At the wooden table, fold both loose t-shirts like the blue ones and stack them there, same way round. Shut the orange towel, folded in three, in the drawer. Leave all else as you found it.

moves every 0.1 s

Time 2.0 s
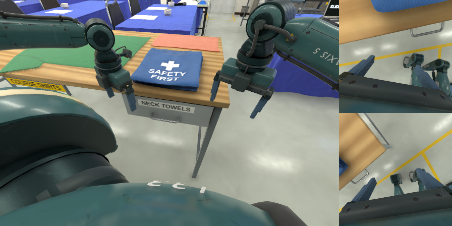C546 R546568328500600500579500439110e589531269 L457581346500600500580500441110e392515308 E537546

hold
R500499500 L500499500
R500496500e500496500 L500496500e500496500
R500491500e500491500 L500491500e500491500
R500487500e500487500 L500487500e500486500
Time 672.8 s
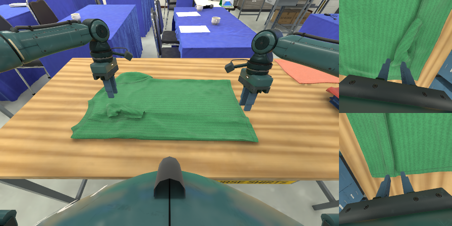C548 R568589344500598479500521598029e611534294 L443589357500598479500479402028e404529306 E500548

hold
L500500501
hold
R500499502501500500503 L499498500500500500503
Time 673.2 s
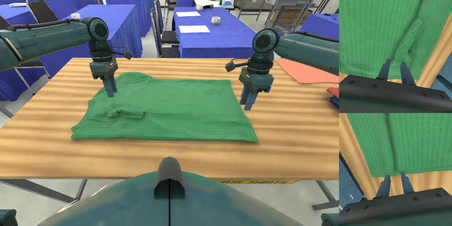C548 R568589344500598479500521598029e612534294 L443589358500598480500480402028e403529305 E500548

R506493511506500500500 L490491503505500500500
R512485520511500500503 L482483508510499500504
R514481524512500500500 L478479509512499499500
R514481525512500500503 L477478509513500500503
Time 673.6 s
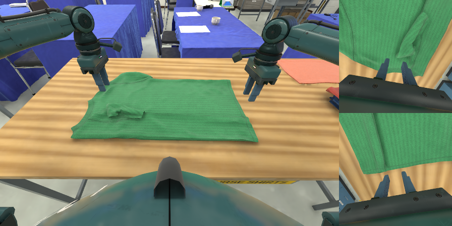C548 R573582353500600494500506600037e613532292 L435581361500600494500494400037e397526301 E500548

R514481525513500500500 L477479509513500500500e481489483
R515482525513500500503 L478478509512500500503
R515482525513500500500e503491496 L478478510512499500500
R513483524512500500500 L480480509511499500500
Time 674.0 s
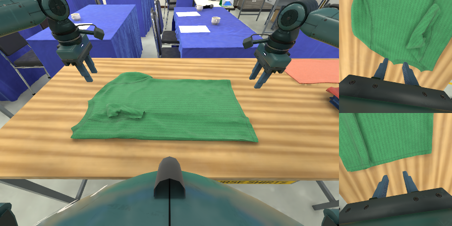C548 R580574364500599513500487599040e614529290 L425572365500599513501513401040e389523293 E500548

R508489515508500500500 L487488505507500500500
hold
hold
hold
L504503490501493498503
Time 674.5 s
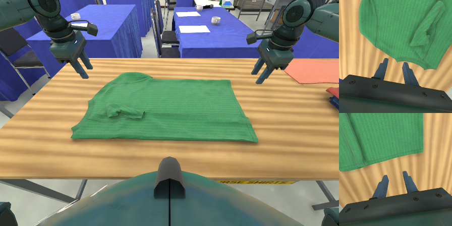C548 R581572366500598518500482598040e615528289 L423570366500599517501517401040e387522291 E500548

L508505479503486496504
L510505476504484496500
L510506477504484496500
L510507478503484495500
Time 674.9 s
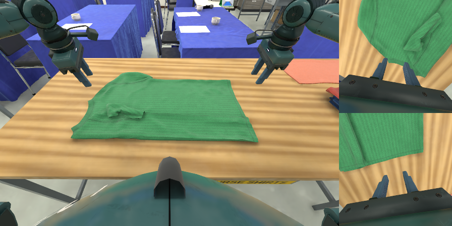C548 R581572366500598518500482598040e615528289 L428572357502597523523522405044e381524284 E500548

L509508479503484495504
L509509480503485496500
L509509481503485496500
L510509482503484496500
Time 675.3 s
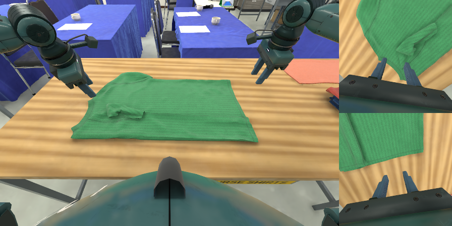C548 R581572366500598518500482598040e615528289 L432575348502596529546525415048e377526279 E500548

L510510483503484495504e496501493
L509510484503484495500
L509510485504484496500
L510511486504484496500
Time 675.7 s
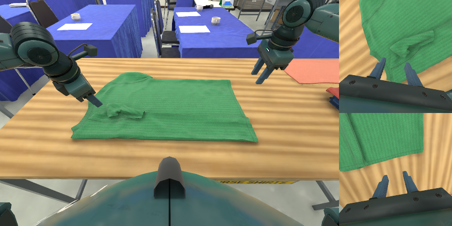C548 R581572366500598518500482598040e615528289 L436580340501594535567525430052e375527276 E500548

L510511487503484495503
L509512488503485494500
L510512488503485494500
L510513488503485493500
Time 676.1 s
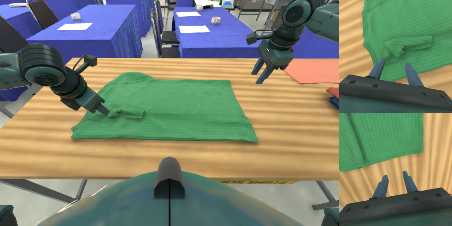C548 R581572366500598518500482598040e615528289 L441585335500592540583522449055e375529276 E500548

L511514489503485493500
L510515490503485493500
L510515491503485493503
L508517494503485493500
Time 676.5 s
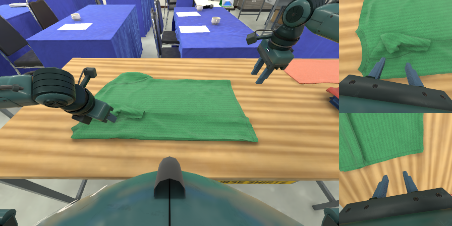C548 R581572366500598518500482598040e615528289 L445591330501590544595514471055e375533278 E500548

L507518496503486494500e504505508
L506520500502491496500
L504520503501496498500
L502514503
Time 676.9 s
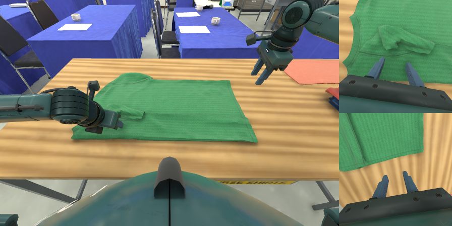C548 R581573366500598518500482598040e615529289 L448600330500588547598508485058e377537281 E500548

hold
hold
hold
hold
L503500505500496498500
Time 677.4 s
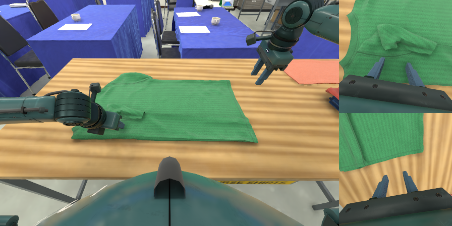C548 R581573366500598518500482598040e615529289 L448601330500588547599508485058e378537282 E500548

L507501510500493496500
L507501512500492495500
L505501511500493496500
L502500512500496498500
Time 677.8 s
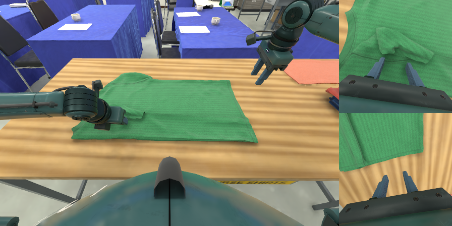C548 R581573366500598518500482598040e615529289 L451602335500588547600502496058e380538285 E500548

L501499513
L501499513
L501500513
L500500514
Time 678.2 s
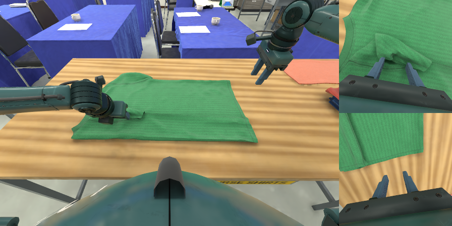C548 R581573366500598518500482598040e615529289 L451602341500588547600502497058e382538288 E500548

L500500514
L500499513
L500499513
L500499514500500499500
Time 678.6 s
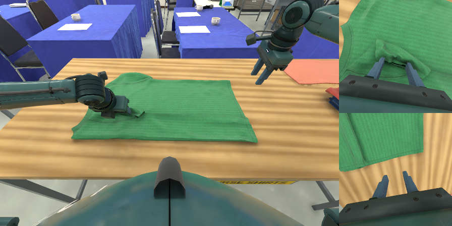C548 R581573366500598518500482598040e615529289 L451602346500588547600502497058e384538289 E500548

L500500514e504497505
L500499513e505496506
L500498513
L500499513
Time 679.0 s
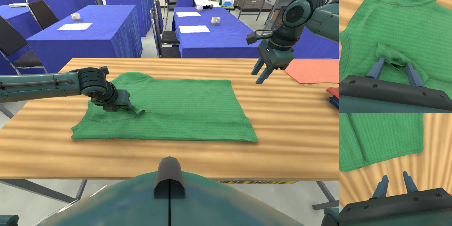C548 R581572366500598518500482598040e615528289 L451601352500588547600501497058e385537291 E500548

L500499513
L500499513
L500499513
L501499514
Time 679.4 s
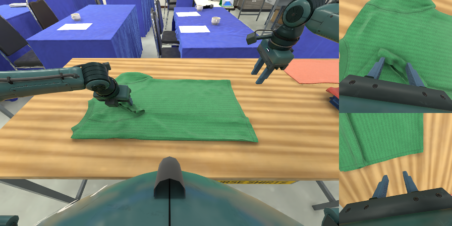C548 R581572366500598518500482598040e615528289 L451600358500588547600501497058e387537294 E500548

L501499514
L500499514
L500499514
L500499514
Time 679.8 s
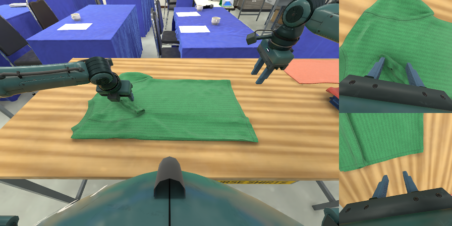C548 R581572366500598518500482598040e615528289 L451600365500588547600501497058e390537296 E500548

L500499514
L500499513
L500499512e506497506
L500498512500501501500
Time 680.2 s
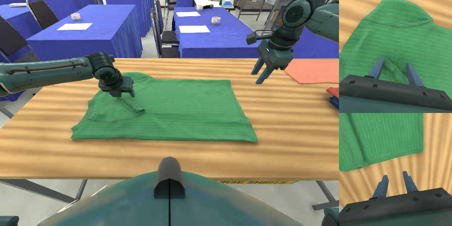C548 R581572366500598518500482598040e615528289 L451600370500588547600501497058e393537298 E500548

L500497511500503502500
L500496509500506503500
L500493509500508503497
L500490509500508504500
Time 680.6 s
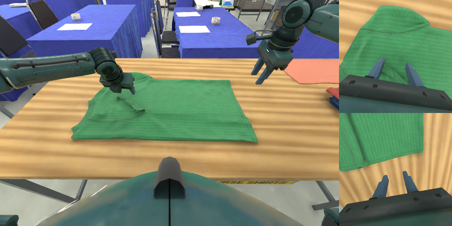C548 R581573366500598518500482598040e615529289 L451598375500588547599505489055e395536300 E500548

L500489508500508504500
L499488508501508504500
L499487507500508504497
L499485506500508505500
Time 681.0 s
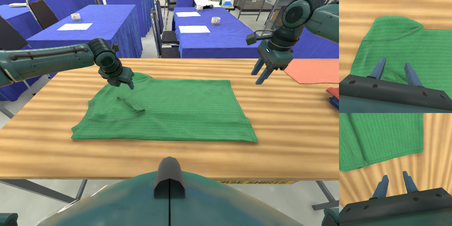C548 R581573366500598518500482598040e615529289 L451593378500588547597512477052e396533301 E500548

L500485505500508504500
L500491503500505502500
hold
hold
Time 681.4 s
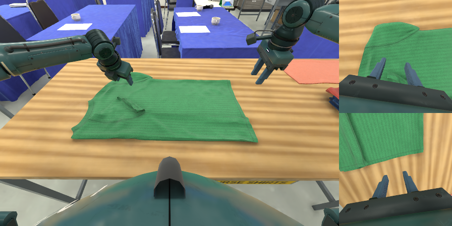C548 R581573366500598518500482598040e615529289 L450589380500588547594516470052e397532301 E500548

hold
L501501486500502499503e491498493
L503501472499504498500e484496487
L502501469499504497500
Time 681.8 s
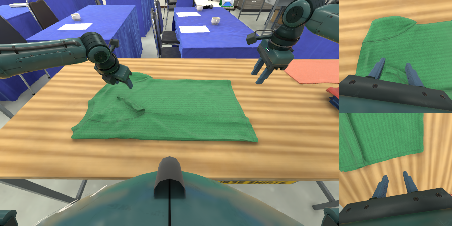C548 R581572366500598518500482598040e615528290 L451588372504589546593513466055e393530298 E500548

L502502471499504496500
L501502473499505496500
L501502475499505497504
L501503478499505497500
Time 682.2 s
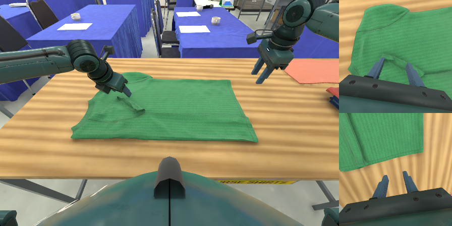C548 R581572366500598518500482598040e615528290 L452589362511589545591509460059e386532292 E500548

L501504480499505497500
L501505481498504496500
L501505483498504496503
L500505486499505497500
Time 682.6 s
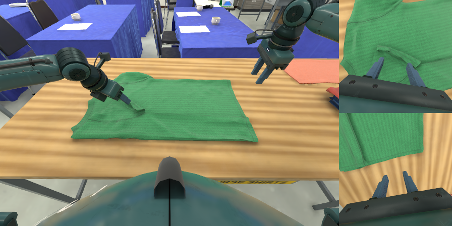C548 R581572366500598518500482598040e615528289 L452591353520589542588502453062e381534286 E500548

L499506488499505497500
L499510490
L498515492e496503495
L497520494e498504497
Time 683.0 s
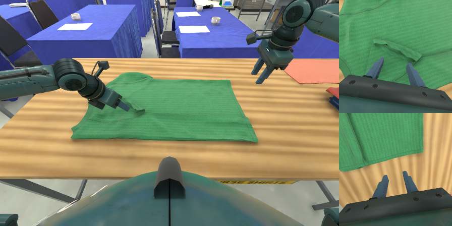C548 R581572366500598518500482598040e615529289 L451597349523588541587500450062e378536283 E500548

L495522496e498505498
L497515497e500505498
L499505499
hold
hold
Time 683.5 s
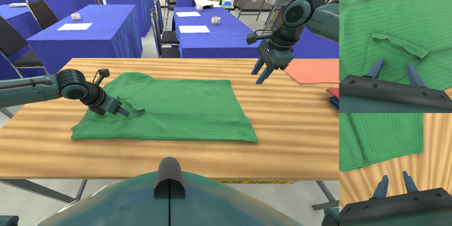C548 R581572366500598518500482598040e615528289 L451602348523588541587500450062e378537282 E500548

L503500505
L506500510
L507501512
L507501512
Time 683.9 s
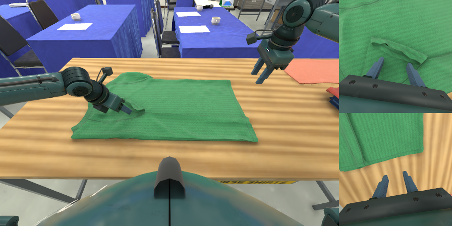C548 R581572366500598518500482598040e615528289 L452602350523588540587500450062e380537285 E500548

L506500512
L507500512
L507500512
L507500512501500500500
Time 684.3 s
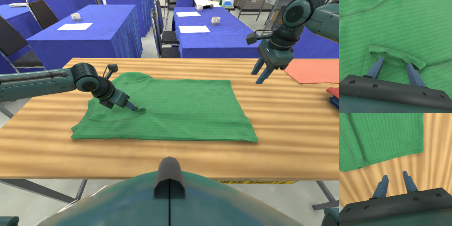C548 R581572366500598518500482598040e615528289 L456602356523589540587500450062e384538289 E500548

L506500512
L506500512
L507500512
L507500511
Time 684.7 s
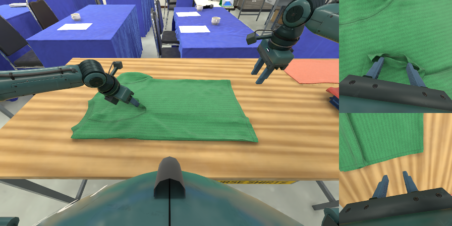C548 R581572366500598518500482598040e615528289 L458602362523588541587501450062e387538293 E500548

L507500511
L507500512
L507500513
L507500513
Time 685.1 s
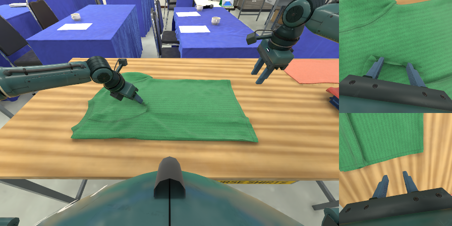C548 R581572366500598518500482598040e615528289 L461602367523588541587501450062e391539297 E500548

L507500512e510496509
Re500501500 L507500511500500500497e509497508
L505498510500502500500
L504498507499503500500
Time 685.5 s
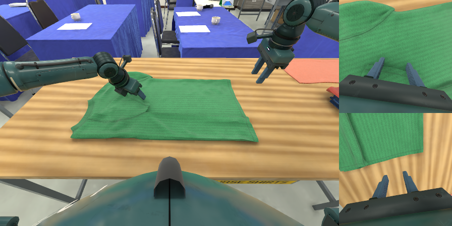C548 R581572366500598518500482598040e615528289 L464602371523588541586501450059e396538301 E500548

L504496507499504501500
L505492506498505501496
L504489506498505501500
L503488505499505501500
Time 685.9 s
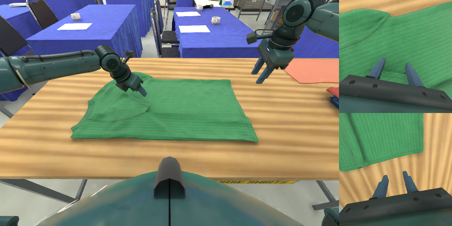C548 R581572366500598518500482598040e615528289 L466599374525590537583500444055e399537303 E500548

L503486504499505501500
L502484504498505501495
L502483503498505501500
L501484502499504501500
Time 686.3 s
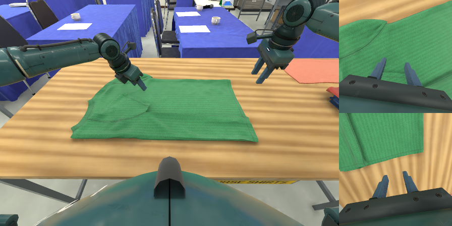C548 R581572366500598518500482598040e615528289 L467592376526591532578500437050e401535304 E500548

L501489501
L500496500500501500500
hold
hold
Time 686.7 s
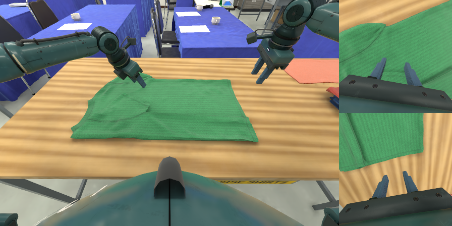C548 R581572366500598518500482598040e615528289 L467589377526591532577500436050e401534304 E500548

R496501493499500500496 L491496490499504503494
R491503486498500500491 L482492480498509507488e486490490
R489504483498500500500 L479490476497511508500e484489488
R489505483498500500496 L479492477497512507495e486491489
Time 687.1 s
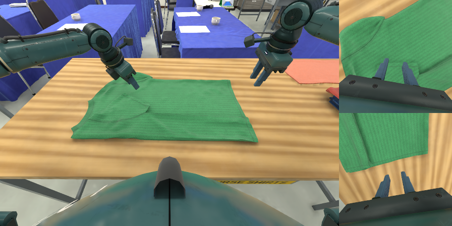C548 R578574361500599516500484599031e616529288 L461587370522594527569504428038e396531301 E500548

R489506484498500500500 L480494478497512507500
R489506484498500500495 L481495477497511508494
R490507484498500500500 L482496477497511508500
R490508483497500500496 L483498478497511508494
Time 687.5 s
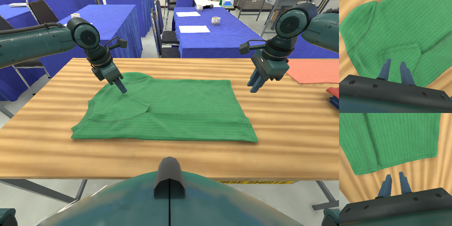C548 R574576355500599513500487599022e618530286 L453584361516597520557508418027e390528296 E500548

R489508483 L484498479497511507500
R489508483498500500496 L484498478497511507494
R490509483498500500500 L485499478497511508500
R490510483497500500496 L486500479497511508495
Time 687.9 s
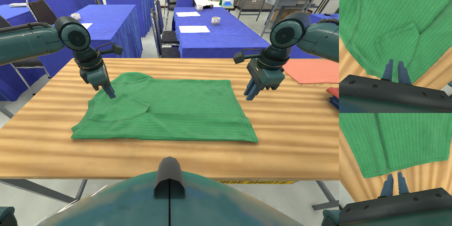C548 R568580347500600510500490600014e619531285 L445583350507599514539510408015e386527291 E500548

R489510483 L487500480497511507500e493494491
R489510483498500500500 L487501479497511506500
R490511483497500500500 L488503479497509504500
R489512483 L489507480497508501500
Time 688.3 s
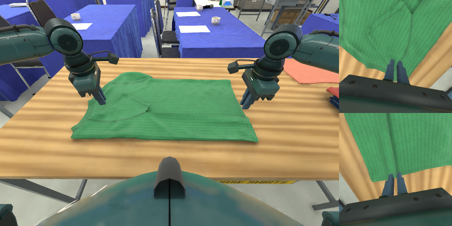C548 R564584339500600506500494600010e619533285 L440584341500600509523509403009e382526287 E500548

R489514483498499500500e500501500 L489512481497508500500
R489514483498500500496 L490516481497508500497
R489515483498500500500 L491519481496508501500
R489517482497500500494 L491521481496508501493
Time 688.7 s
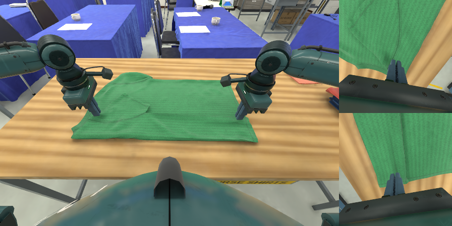C548 R559591331501600503500497600002e619534285 L435591332500600504511504401003e378529281 E500548

R490517482 L492523481497508500500
R490516483498500500500 L493523483497507500500
R494510489 L496514489498505500500
hold
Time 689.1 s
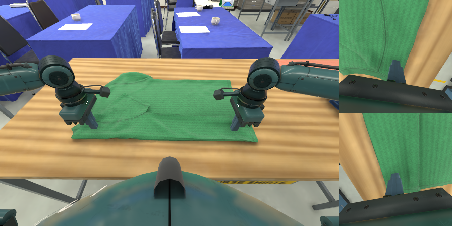C548 R555598325501600500500500600000e619537285 L432599325500600500500500400000e375533277 E500548

L500500500
hold
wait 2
L500501500
L500502500
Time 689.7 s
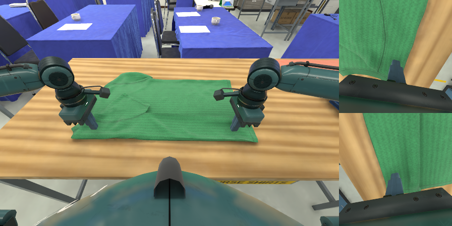C548 R555598325500600500500500600000e619537285 L432600325500600500500500400000e375533277 E500548

L500502500
L500503500
L500503500
L500503500
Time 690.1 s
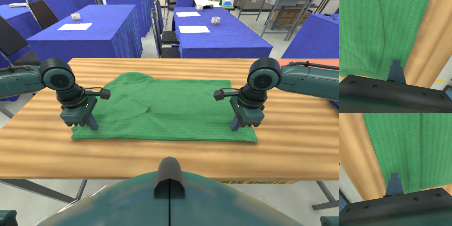C548 R555598325500600500500500600000e619537285 L432601325500600500500500400000e375533277 E500548

L500503500
L500503500
L500503500
L500503500
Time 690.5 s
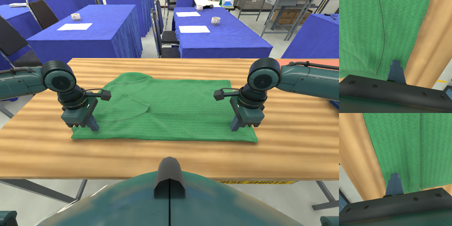C548 R555598325500600500500500600000e619537285 L432602325500600500500500400000e375534278 E500548

L500503500
L500503500
L500502500
L500502500
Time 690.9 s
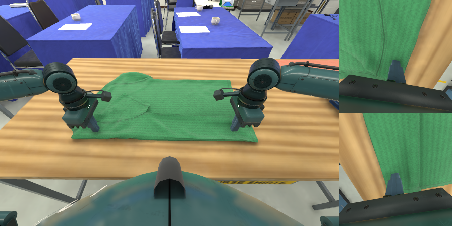C548 R555598325500600500500500600000e619537285 L432603325500600500500500400000e375534278 E500548

L500503500
L500503500
L500503500
L500503500
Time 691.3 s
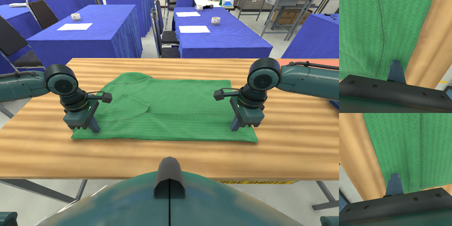C548 R555598325500600500500500600000e619537285 L432604325500600500500500400000e375535278 E500548

L500503500
L500503500
L500504500
L500500500
hold
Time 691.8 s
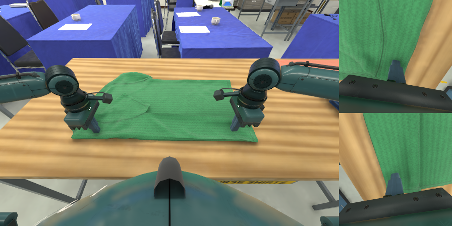C548 R555598325500600500500500600000e619537285 L432605325500600500500500400000e375535278 E500548

hold
hold
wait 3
R500501500
R500503500
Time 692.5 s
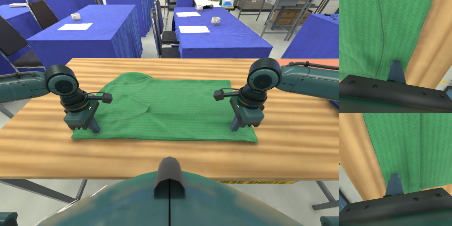C548 R555598325500600500500500600000e619537285 L432605325500600500500500400000e375535278 E500548

R500503500
R500503500
R500503500
R500503500
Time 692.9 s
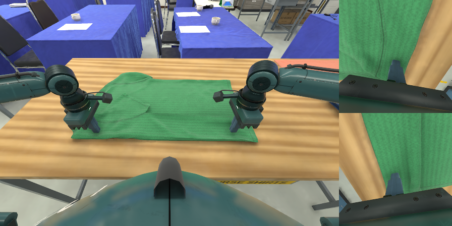C548 R555599325500600500500500600000e619538285 L432605325500600500500500400000e375535278 E500548

R500503500
R500503500
R500502500
R500502500
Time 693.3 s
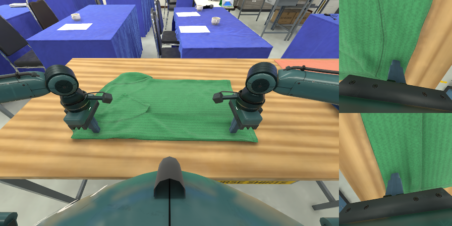C548 R555600325501600500500500600000e619538285 L432605325500600500500500400000e375535278 E500548

R500503500
R500503500
R500503500
R500503500
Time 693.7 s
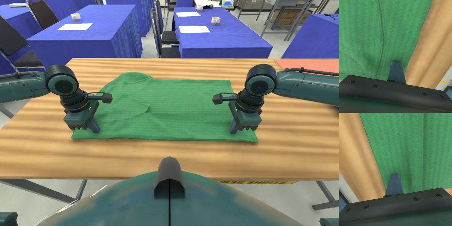C548 R555602325500600500500500600000e619539285 L432605325500600500500500400000e375535278 E500548

R500503500
R500503500
R500503500
R500503500
